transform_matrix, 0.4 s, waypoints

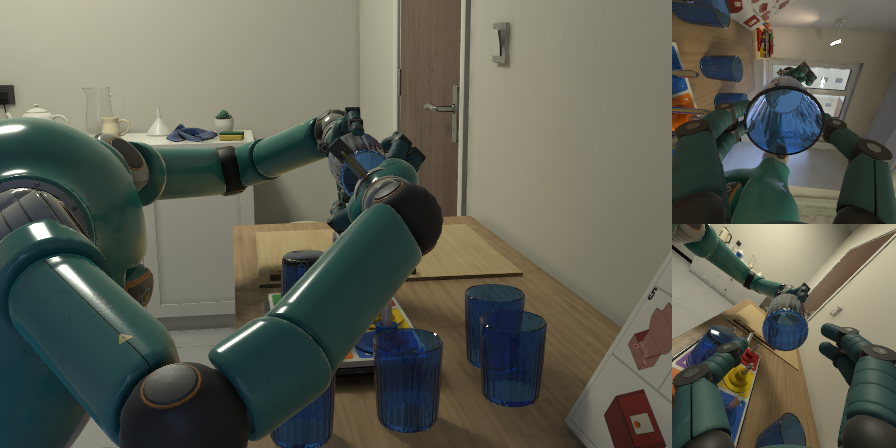R 458 -84 261, 1 100 0, 71 -1 70, 80, tips 0 -49 145, 12 48 147, -12 48 147. L 464 47 263, 0 -100 -7, 0 -7 100, 69, tips 0 44 145, 12 -42 146, -12 -41 146. Base. Camera 296 -1071 436, 12 97 -22, 99 -12 -1
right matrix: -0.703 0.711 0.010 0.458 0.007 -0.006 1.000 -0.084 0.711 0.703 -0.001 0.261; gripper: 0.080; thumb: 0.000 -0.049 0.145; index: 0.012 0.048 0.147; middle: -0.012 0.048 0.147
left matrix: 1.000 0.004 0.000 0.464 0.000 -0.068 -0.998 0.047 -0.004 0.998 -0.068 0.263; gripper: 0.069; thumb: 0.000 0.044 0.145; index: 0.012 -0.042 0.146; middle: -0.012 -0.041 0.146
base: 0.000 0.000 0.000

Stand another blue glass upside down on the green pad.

right matrix: -0.704 0.711 0.009 0.457 0.008 -0.005 1.000 -0.084 0.711 0.704 -0.002 0.261; gripper: 0.081
left matrix: 1.000 -0.002 0.000 0.456 0.000 -0.007 -1.000 0.040 0.002 1.000 -0.007 0.267; gripper: 0.054; thumb: 0.000 0.018 0.140; index: 0.012 -0.021 0.143; middle: -0.012 -0.021 0.143
